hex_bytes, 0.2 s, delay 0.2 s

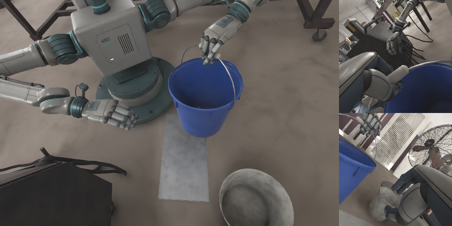R -203 462 293, 54 84 -10, 82 -55 -16, 36, tips 15 22 122, 21 73 123, 4 73 123, -12 74 120, -28 76 107. L 62 401 470, -26 95 -18, 78 32 54, 0, tips 16 -45 121, 22 -52 120, 7 -46 122, -12 -47 119, -28 -100 99. Camera 833, -13 83 55, 99 15 0

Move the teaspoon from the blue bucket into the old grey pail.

86F8627C47EE80F6389D98008008008008008008008008008008008008008008008F767587A8DB7D0790FFF8008008008008008008008008008008008007FF80C809
